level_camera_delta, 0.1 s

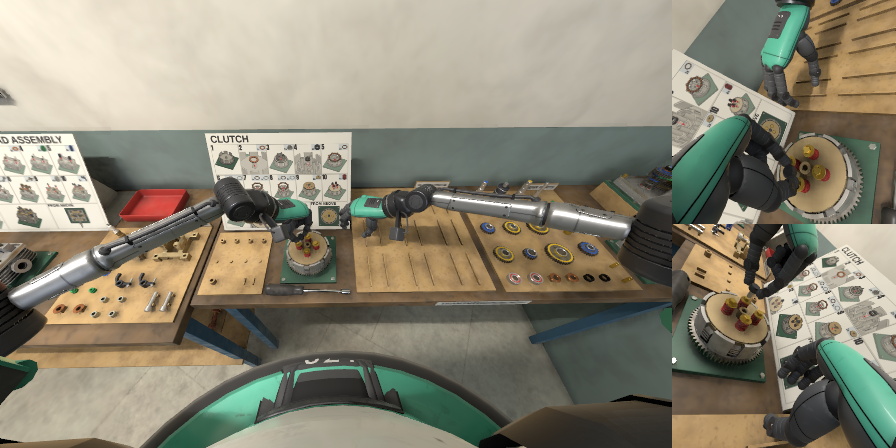R 55 515 392, -16 98 8, -89 -18 42, 45, tips 15 17 124, 21 76 125, 4 77 125, -13 77 121, -28 79 109. L -92 476 342, 1 100 -1, -70 0 -71, 5, tips 15 -33 124, 16 -60 125, 7 -45 63, -10 -43 56, -22 -42 51. Base. Head -3 51. Camera 595, 0 78 62, 100 0 0

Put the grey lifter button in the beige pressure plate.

R500500500500500500501t500500500i500500500m500500500r500500500l500500500 L512500503501499500495t501493498i501507498m500500500r500500500l501501500 B500500500 E500499
